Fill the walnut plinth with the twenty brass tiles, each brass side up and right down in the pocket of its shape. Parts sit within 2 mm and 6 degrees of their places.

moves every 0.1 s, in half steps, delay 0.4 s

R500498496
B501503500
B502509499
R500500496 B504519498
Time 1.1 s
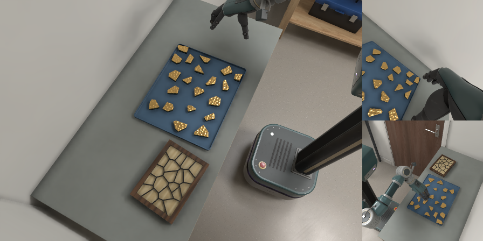C565 R540667407501600500409501541096t515488623i521606624m504606625r487607622l472604602e605635466

B507529498
B509539497
B511548496
B513555495
B515560495
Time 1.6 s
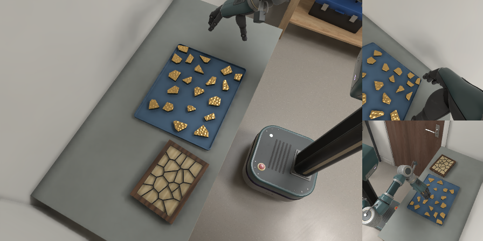C565 R536666403501600500409501541096t515488623i521606624m504606625r487607622l472604602e601635461

B516564495
B516567495
B516570494
B516570494
B516569494
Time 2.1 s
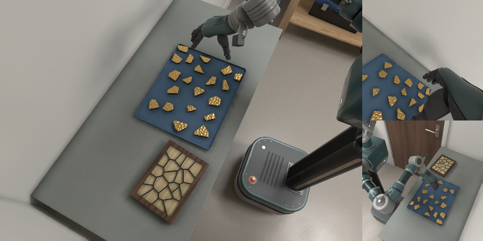C565 R519667382501600500410501543096t515488623i521606624m504606625r487607622l472604602e585635439

B516566495
B515562495
B513556495
B512550495
B510543496
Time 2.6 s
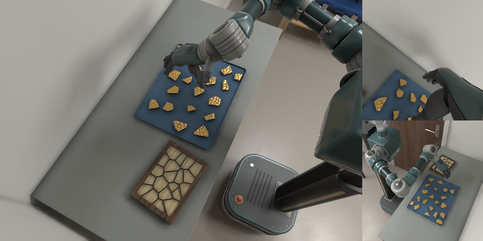C565 R497666356501600500410501544096t515488623i521606624m504606625r487607622l472604602e565635412

B508534497
B506524498
B504514499
hold
hold
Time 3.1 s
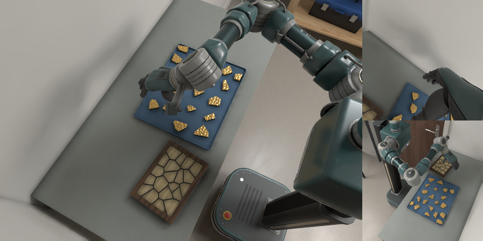C565 R482667338501600500411501546096t515488623i521606624m504606625r487607622l472604602e551635394

hold
hold
hold
hold
hold
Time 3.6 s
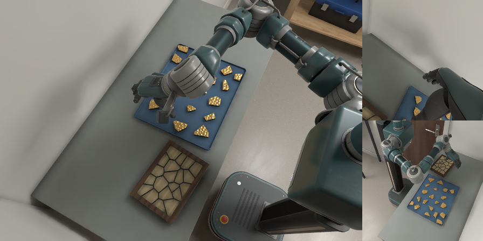C565 R480666336501600500411501546096t515488623i521606624m504606625r487607622l472604602e549635391

hold
hold
hold
Ri499500500m500490500r500497501
Ri497500500m500466493r500476499l501488505
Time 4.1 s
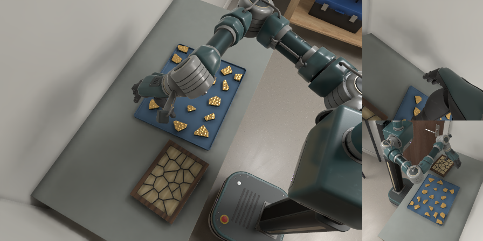C565 R480666336501600500411501546096t515488623i521606624m504606625r487607622l472604602e549635391

Ri495500500m501445471r501442481l505457504
Ri495500500m502452457r502441455l507438480
Rm501475462r503464451l505451456
Rl503480459
Rm501498493
Rm501499495l500501492
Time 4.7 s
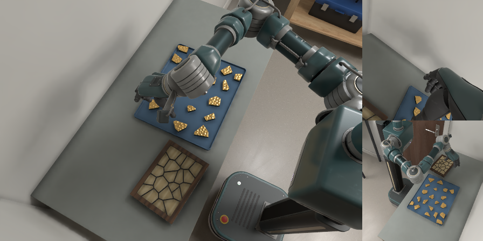C565 R480666336501600500411501546075t515488623i516605624m505551598r488549601l476559604e549635391

Rr500500498
Rt500505502i500490502r500501496l500500497
Rt500510501i500484500
Rt500511501i500484496
Rt500511500i500488490r500500499
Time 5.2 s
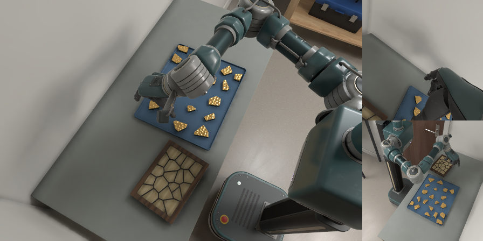C565 R480666336501600500411501546072t515488623i515605624m506543575r490540570l479539561e548635391

Rt500510495i501489484
Rt500511488i501490487
Rt500512483i501490493
Rt500510487i500497499
Rt501512493i501495500
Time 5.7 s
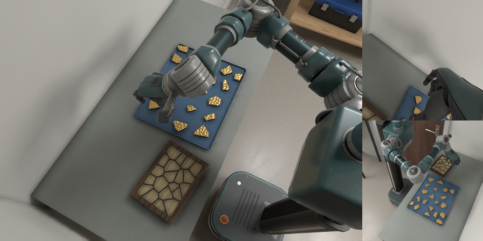C565 R480666336501600500411501546043t515504624i515581615m507543574r490540566l479539560e548635391

R502498494t500503500i501496499m500500499r500500499
Rt500500499i500498500m500501500r499500500
Rt501502499i500499500r499500500
Rt501503499r500500501
Rr501500500
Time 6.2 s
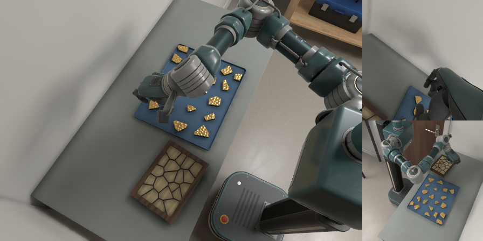C565 R480666336501600500411501546021t516521607i517571607m507543574r490540566l479539560e548635391

Rt500502499i500497499
R502500496t500501500i500501500
R502504492496498498500i500501500
R505508486490498498500
R505510480484500495500e506506506
R509514472478500493500e506498504
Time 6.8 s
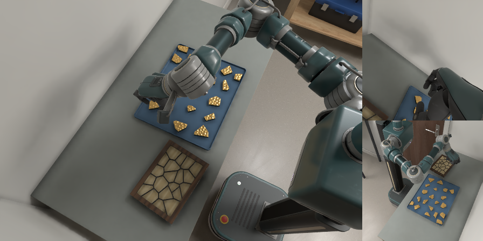C565 R480666335501600500411501546018t517524606i517569607m507544574r491540566l479539560e548635391

R509516466472500491500e508502506
R514516459466502491500e510508508
R516514453460502488500e510512508
R518510447455504484500
R520506443447508482500
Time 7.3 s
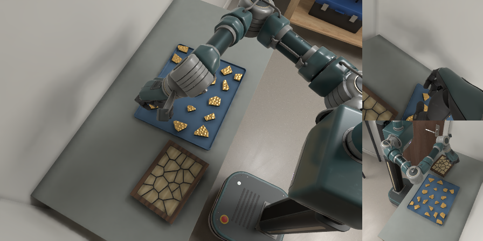C565 R482669330506599485411512544019t517524606i517570607m507544574r491540566l479539560e549636392

R521496439441512479500
R521486437437514477500e519492517
R519474435433518475500e523474519
R515458441427524471500e525488519
R508448444423526467500e523516517
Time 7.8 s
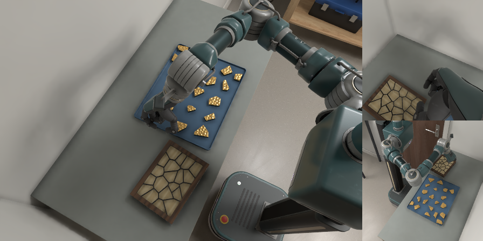C565 R487671315517582445418542538019t517524606i517570607m507544574r491540566l479539560e551643393

R498434456420530462500e519518513
R487424469416536458500e523516515
R474416489414540454500e527520517
R460410508412544450500e525516515
R447414530410546446500e527520515
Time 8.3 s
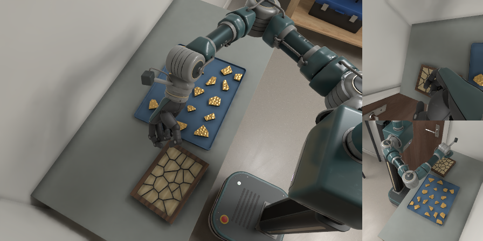C565 R489658299515528405440579513019t517524606i517570607m507544574r491540566l479539560e557641397

R434422553410548442500e525522513
R425434579411550440500e527524513
R420454601409552436500e531520515
R419478621409554434500e529518513
R422506635409554432500e531520513
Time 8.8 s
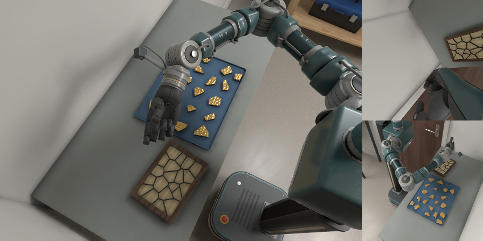C565 R476633304472456415476589462019t517524606i517570607m507544574r491540566l479539560e563645401

R430530643411554432500
R444558646413554430500
R460580642415552432500
R480600637417552432500e530516509
R498610628421552435500e530512509
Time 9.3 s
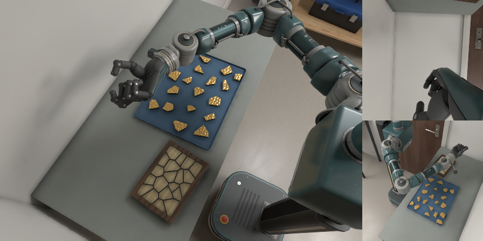C565 R454630338415449486487546412019t517524606i517570607m507544574r491540566l479539560e570649404

R517616615425550435500e532510509
R536614600429548439500
R550610586434546443500
R561602575440544445500
R565594563442542449500
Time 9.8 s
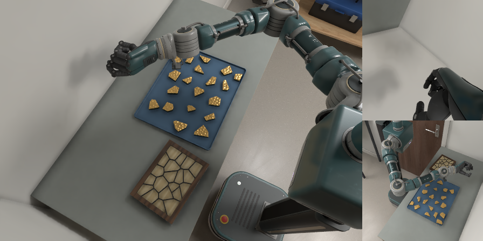C565 R449657375411517543456495410019t517524606i517570607m507544574r491540566l479539560e578652407

R570582553444540454500
R572574545448538458500
R572560539452534462500
R569552531455532466500
R563542527459530470500
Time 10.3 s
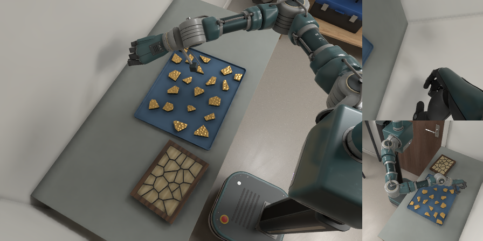C565 R465686394451576543421483441019t517524606i517570607m507544574r491540566l479539560e586651409

R555534520465526474500
R549524514469522477500
R542518510473520481500
R534514507479516485500
R526510503484512489500
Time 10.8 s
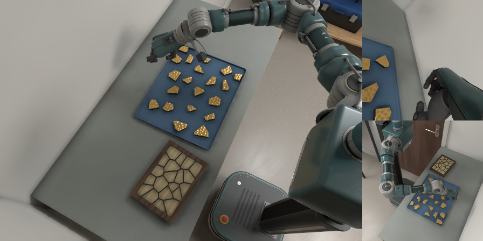C565 R483699402486597518405491471019t517524606i517570607m507544574r491540566l479539560e594651411

R520506501488508491500
R512502501494506496500
hold
R500498496500500500500
hold
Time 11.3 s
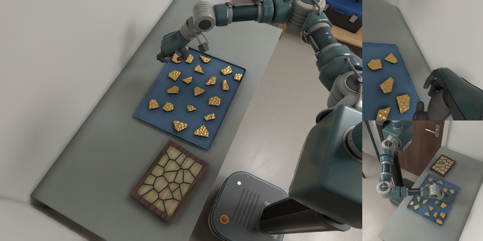C565 R492703404499600501401500484019t517524606i517570607m507544574r491540566l479539560e597651411

hold
hold
hold
R500504498500492500500
R500512498500482500500
R500524496500466500500
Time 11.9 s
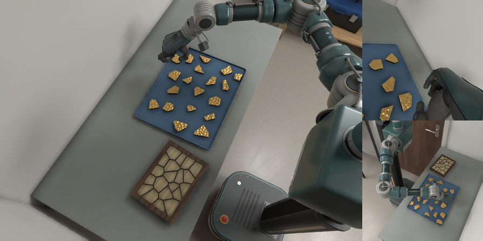C565 R492703404500600500401500485019t517524606i517570607m507544574r491540566l479539560e598651411

R500534496500452500500
R498546496500434500500
R498552496500424500500
R498544496500428502500
R500532496500440502500e445520484
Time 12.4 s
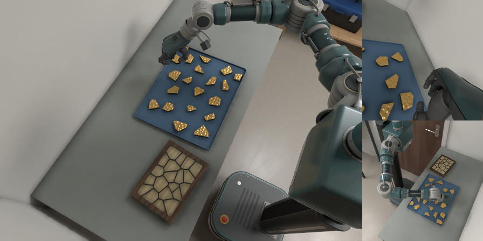C565 R492708404500600500406500465019t517524606i517570607m507544574r491540566l479539560e595654410

R500528496500456500500e455512484
R500528496500472500500e462508488
R500520498502486500500e480508491
hold
hold
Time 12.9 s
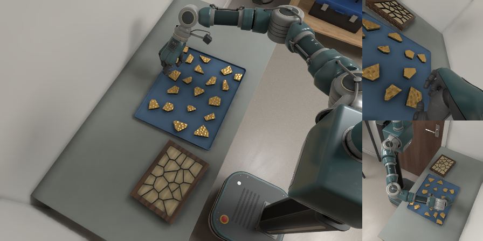C565 R491718404500600499439499421019t517524606i517570607m507544574r491540566l479539560e582661406

R502498496500500500500
hold
R504500494
R506502492
R506506494
R504508496
R502512498
